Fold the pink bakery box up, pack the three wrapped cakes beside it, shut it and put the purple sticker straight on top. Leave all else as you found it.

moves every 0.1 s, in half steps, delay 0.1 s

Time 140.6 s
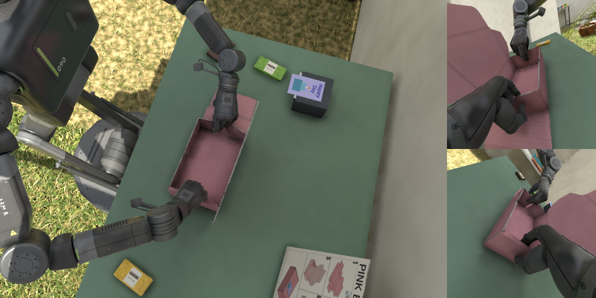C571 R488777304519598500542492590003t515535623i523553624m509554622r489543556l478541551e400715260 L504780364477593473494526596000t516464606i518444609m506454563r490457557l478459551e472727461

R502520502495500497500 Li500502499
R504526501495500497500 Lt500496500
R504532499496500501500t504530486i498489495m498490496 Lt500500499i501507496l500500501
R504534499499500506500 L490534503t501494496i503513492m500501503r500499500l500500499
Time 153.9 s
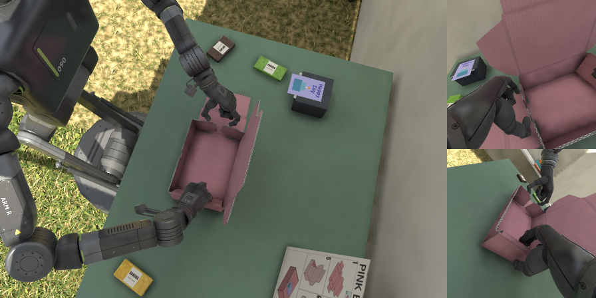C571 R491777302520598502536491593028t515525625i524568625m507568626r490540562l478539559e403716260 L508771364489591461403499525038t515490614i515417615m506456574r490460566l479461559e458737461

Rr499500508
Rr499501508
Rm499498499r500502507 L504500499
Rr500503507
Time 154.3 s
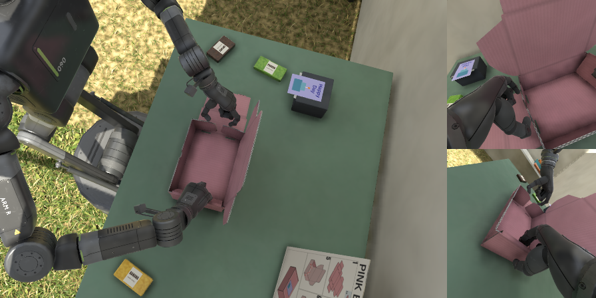C571 R491777302520598502537491593027t515526625i524568625m507569626r490539565l478539559e403716260 L508771364489591461403499525038t515490614i515417615m506456574r490460566l479461559e458737461

hold
hold
L502486500502500500500t500504506i500494508
Rm500497500r500502505 L502470500504502497500t500509510i500492510
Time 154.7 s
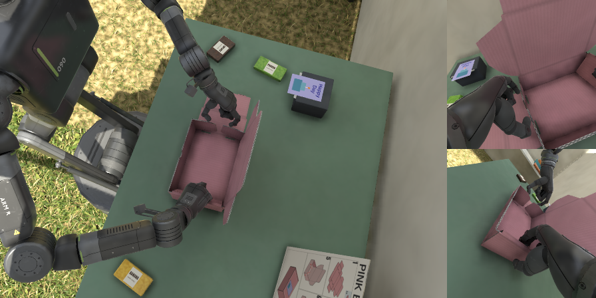C571 R491777302520598502537490593027t515526625i524568625m506568625r490540567l478539559e403716260 L508771364489591461403499525038t515490614i515417615m506456574r490460566l479461559e458737461

L502466500506502497500t501513509i500487508
Rm500497499 L502472498508500497500t499510504
L499482496508500499500t502505501i501495500
L501492496508500499500t501503500
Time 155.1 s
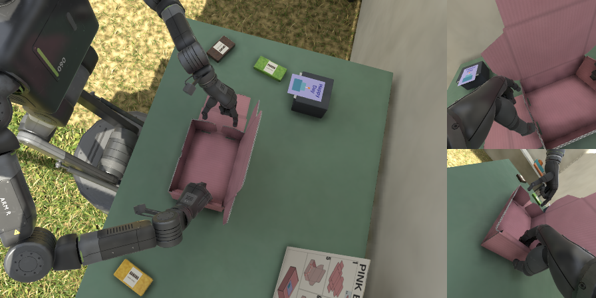C571 R491777302520598502537490593027t515526625i524568625m506568626r490540566l478539559e403716260 L508765363490593464403500526058t515502624i514403625m506456574r490460566l479461559e461736460

Rr499502505 L502500498506500499500t500502500i500499500
Rr499502504 L502504500e506496499
L502506502
L502506502
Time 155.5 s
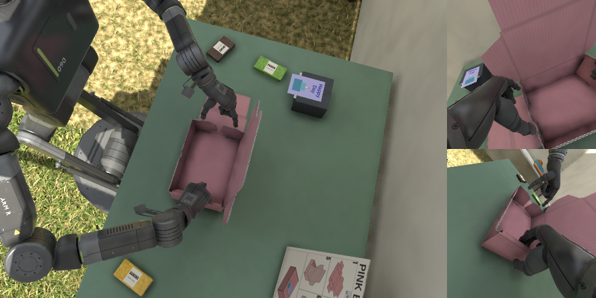C571 R491777302520598502537490593027t515526625i524568625m506568625r490540566l478539559e403716260 L508764363491594468403500526062t515505624i515401625m506456574r490460566l479461559e462735458

Rr500501505 L502510500
L502512500
L502512500
L502512502
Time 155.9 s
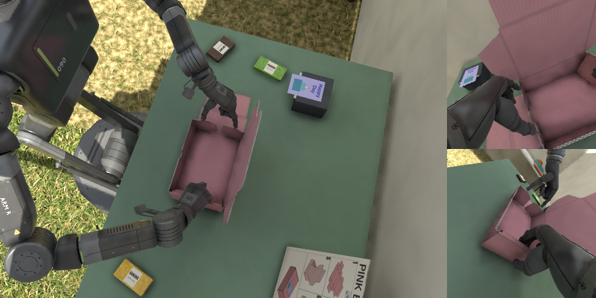C571 R491777302520598502537490593027t515526625i524568625m506567625r490540566l478539559e403716260 L508766363491594468403499526062t515505624i515401625m506456574r490460566l479461559e462736458

L502512502
L500512502
Rr500500504 L500510500
L500510500t498499500
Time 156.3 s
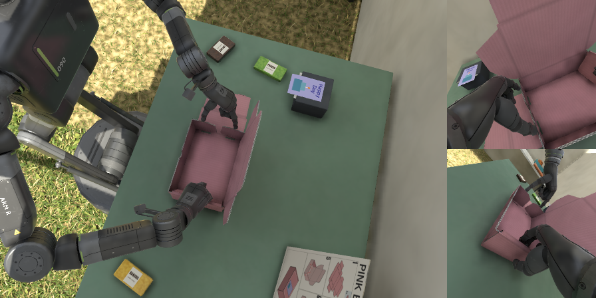C571 R491777302520598502537490593027t515526625i524568625m506567625r490540566l478539559e403716260 L508768363491594468403499526063t517506624i515401625m506456574r490460566l479461559e461736458

hold
hold
Rr501501505 L502488500
L502480500
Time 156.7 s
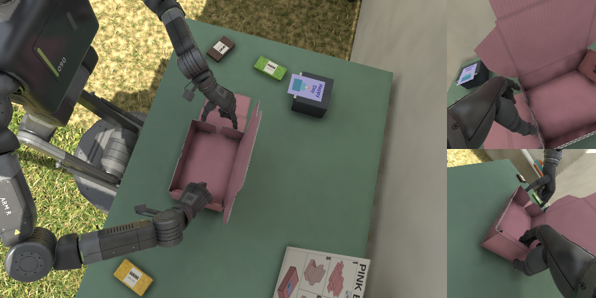C571 R491777302520598502537490593027t515526625i524568625m506567625r490540566l478539559e403716260 L508769363491594468403499526062t515505624i515401625m506456574r490460566l479461559e461736458

L502476498
L501482496
L501490492
L501498492
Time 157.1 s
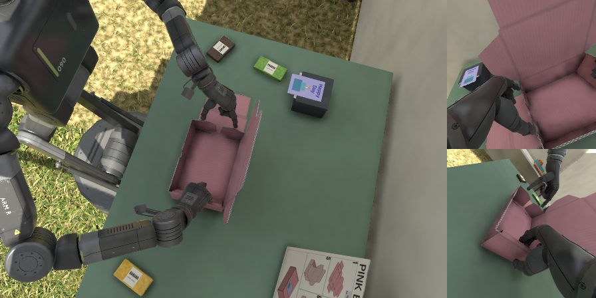C571 R491777302520598502537490593027t515526625i524568625m506567625r491540566l478539559e403716260 L508765363491594468403499526061t515505624i515401625m506456574r490460566l479461559e462736458

L501502496
L502504500
Rr499500504
hold
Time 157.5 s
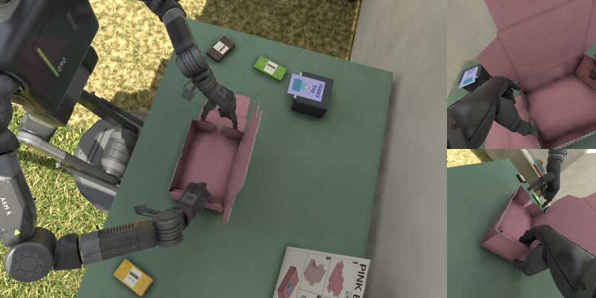C571 R491777302520598502537490593027t515526625i524568625m506567625r491540566l479539559e403716260 L508765361491594468403499526061t515505624i515401625m506456574r490460566l479461559e462736456

hold
Rr499501505 L500502502500502498500
L500504502499502496500
L500506502499502496500
L500508500
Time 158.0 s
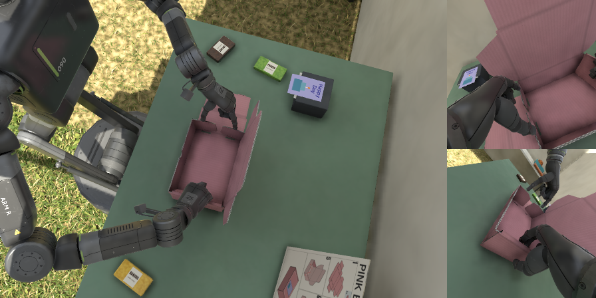C571 R492777302520598502537490593027t515526625i524568625m506567625r490540566l478539559e403716260 L508766362492595468404501526061t515505624i515401625m506456574r490460566l479461559e462736457

L502510500
L502510500
Rr500501504 L502512502
Rm500499500 L500514502
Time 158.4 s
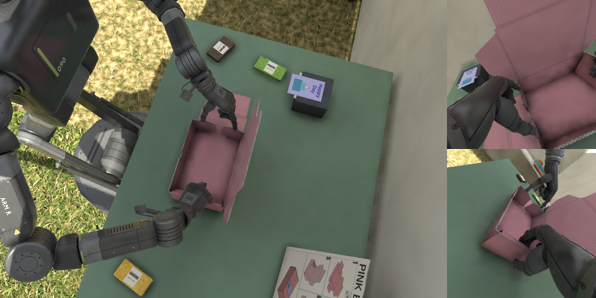C571 R491777302520598502537490593027t515526625i524568625m506567625r490540566l478539559e403716260 L508767362493594468404502527062t516506624i515401625m506456574r490460566l479461559e461736457

L500514502
hold
Lt496498501
hold
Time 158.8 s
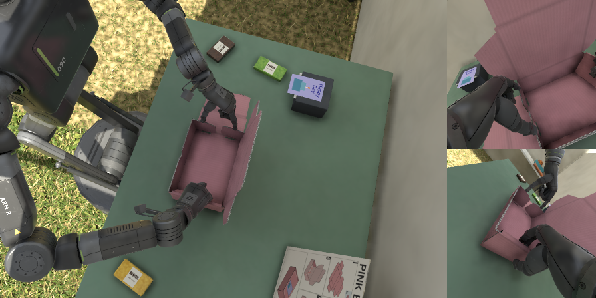C571 R491777302520598502537490593027t515526625i524568625m506568625r490540566l478539559e403716260 L508767362492594468404501527063t518506624i515401625m506456574r490460566l479461559e461736457

Lt496495500i500503500
L498516502504500497500t497496500i500505500
L498520500508500497500
L498522500508500497500t497495500i500506500
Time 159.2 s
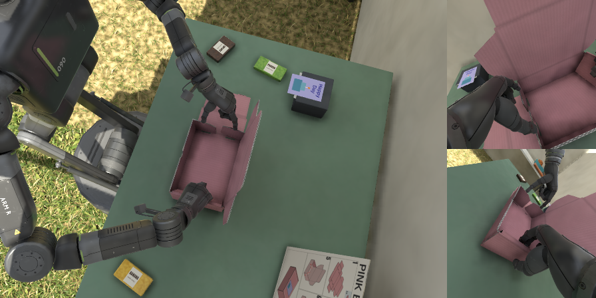C571 R491777302520598502537490593027t515526625i524568625m506567625r490540566l478539559e403716260 L508767362493595469404502527059t518504625i515402625m506456574r490460566l479461559e461736457

L496524503508500497500i500506501
L497526505508500499500t497496500
L497526505508500501500t497496500i500508501
Lt497483501i500522501m500500497r500500498l500500498
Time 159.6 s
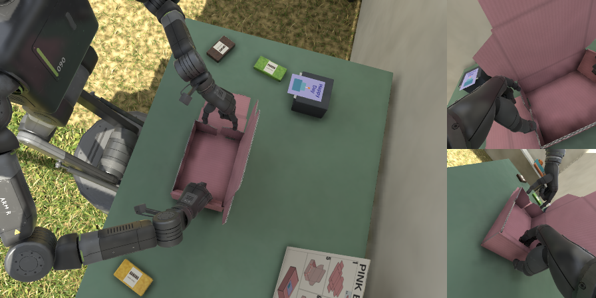C571 R491777302520598502537490593027t515526625i524568625m506567625r490540566l478539559e403716261 L508768361495596472404503527054t519499625i516404625m506456574r490460566l479461559e462737456

Lt498471498i502533498r500500497l501500497
L498526502t497471498i502529497m500500497r500500497
Rr500500503 Lt497482498i501511498m500500497r500500497l501499497
Lt498521500i498475501m500500502r500500502l500500502
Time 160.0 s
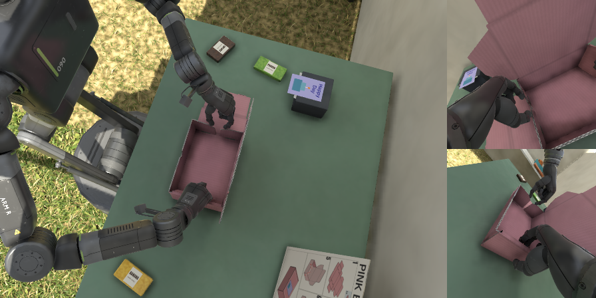C571 R491777302520598502537490593027t515526625i524568625m506567625r490540566l478539559e403716261 L508771362494596474404501527012t517473624i517435624m506456571r490460563l479461557e462737455

R498510502t500505500i500496500r500500501 Li498473502m500500502r500500502
R501510506499496504500t500506500 Lm500500504l500500503
Rt500506500i500495500 Lr500500502
R499508506t500505500i500501500r500501502 Ll500500501
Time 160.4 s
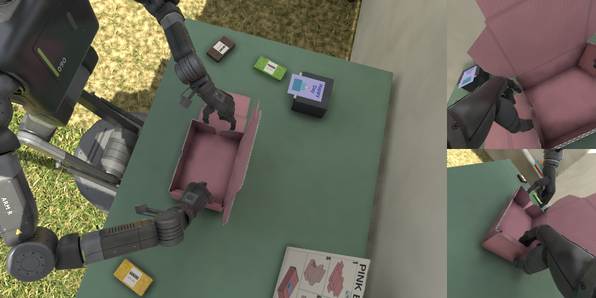C571 R492777303520598502535491593021t515530625i524565625m506567625r490540564l478539559e404716261 L508771362494597474404501527047t515495624i515410626m506456574r490460565l479461559e461737455

Rt500506498i500497499m500497499r500501502
R499508504t502519493i499491497m500491497r500501499l501501498
R500498502500500500500t504530486i498484495m499486494r500501498
R500498502t504533484i498486495m499487494r500500497l501500497
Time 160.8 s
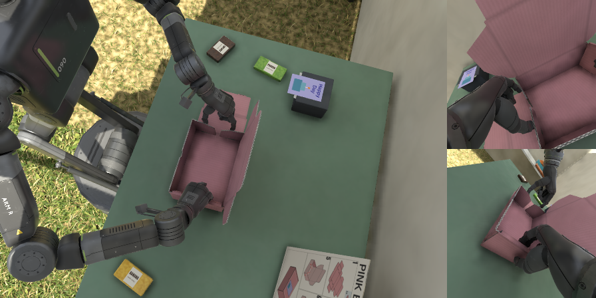C571 R492777303519598502535491593012t515533624i523560624m506561624r490541563l479540558e404716261 L508771362494597475404501527049t515497624i515409626m506456574r490460566l479461560e461737455

Rt503530485i498490496m499491496r500500497l500500498
Rt503528487m500491497l500500498
Ri498489496r500501497l500500498
Rl501501498
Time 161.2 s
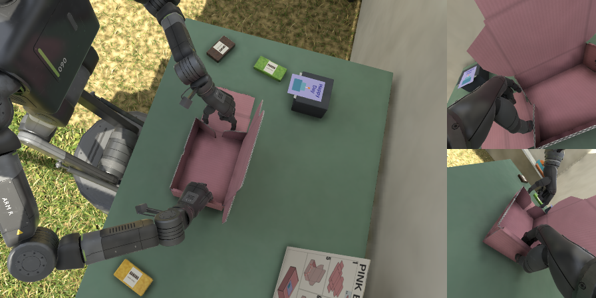C571 R492777303520598502535491593004t516539623i523557623m506559623r490541560l479540556e404716261 L508771362494597474404501527049t515497624i515409625m506456574r490460566l479461560e461737455

R499500506500498502500t503527487m499490496r500501497l501501498 L496498503t501501501
R497502506t502524488i498489496m499491496l500501498 L497498505
R496500503500498502500t501519492i499492497m499493497r500501497l500500498
R496500499t502522490i499491497m500492497l500500498
